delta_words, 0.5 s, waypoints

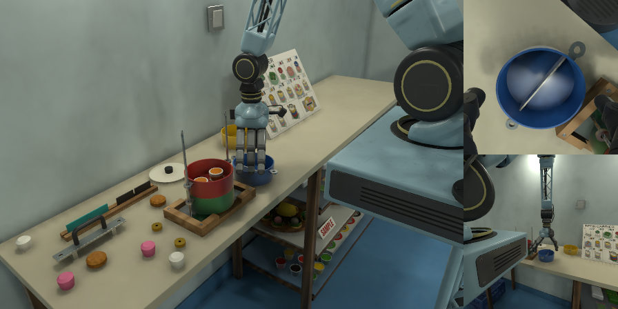R 44 513 1018, 1 100 -1, -11 -1 -99, 148, tips 0 -87 176, 30 123 159, 0 85 178, -30 123 159. Base. Camera 592, -2 45 89, 100 4 0

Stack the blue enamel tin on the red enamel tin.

R left 1 down 32 tipaway 0 open 1t500499500i500503497m500500500r500503497 B500500500
